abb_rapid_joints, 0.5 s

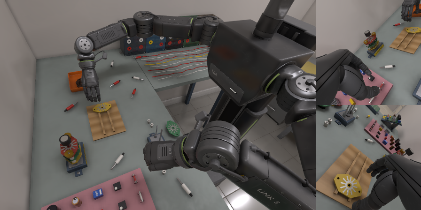R joints 85 43 -94 60 127 -70 -77, 598 -240 96, 0 1 -100, 9 100 1, 63, tips 13 1 105, 18 77 105, 4 77 105, -11 77 102, -24 79 90. L joints 66 59 -54 116 80 -70 32, 498 170 202, -11 -23 -97, -90 43 0, 15, tips 12 -20 105, 12 -59 106, 5 -37 62, -9 -33 55, -18 -33 50. Torso joints 697. Base. Camera 612 335 619, -34 -59 -73, -91 41 9
T_ROB_R: MoveAbsJ [85.0,42.8,-93.8,60.3,126.9,-69.6,-76.6], vmax, fine, tool0;
T_ROB_R: g_MoveTo 63.2;
T_ROB_R: Set_thumb [12.7,1.1,104.6];
T_ROB_R: Set_index [17.7,77.0,105.5];
T_ROB_R: Set_middle [3.7,76.9,105.1];
T_ROB_R: Set_ring [-11.0,77.4,102.1];
T_ROB_R: Set_little [-23.7,78.9,90.3];
T_ROB_L: MoveAbsJ [65.9,59.4,-53.9,116.0,79.6,-69.7,31.7], vmax, fine, tool0;
T_ROB_L: g_MoveTo 15.2;
T_ROB_L: Set_thumb [12.1,-20.1,104.8];
T_ROB_L: Set_index [12.5,-59.0,105.8];
T_ROB_L: Set_middle [5.4,-36.8,62.1];
T_ROB_L: Set_ring [-8.7,-33.5,55.4];
T_ROB_L: Set_little [-18.0,-32.9,49.8];
Set_torso [696.8];
Set_base [0.0,0.0,0.0];

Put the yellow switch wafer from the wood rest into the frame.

T_ROB_R: MoveAbsJ [81.4,39.5,-94.3,58.5,126.7,-68.6,-81.9], vmax, fine, tool0;
T_ROB_R: g_MoveTo 63.5;
T_ROB_R: Set_thumb [12.7,1.0,104.6];
T_ROB_R: Set_index [17.6,76.4,105.4];
T_ROB_R: Set_middle [3.7,76.7,105.1];
T_ROB_R: Set_ring [-11.0,77.6,102.1];
T_ROB_R: Set_little [-23.6,78.3,90.4];
T_ROB_L: MoveAbsJ [66.1,59.4,-53.8,116.0,79.7,-69.8,31.7], vmax, fine, tool0;
T_ROB_L: g_MoveTo 15.0;
T_ROB_L: Set_thumb [12.3,-20.9,104.8];
T_ROB_L: Set_index [12.2,-58.7,105.8];
T_ROB_L: Set_middle [5.4,-36.9,62.3];
T_ROB_L: Set_ring [-8.3,-33.4,54.6];
T_ROB_L: Set_little [-17.7,-33.0,49.9];
Set_torso [695.7];
Set_base [-0.2,0.1,0.0];
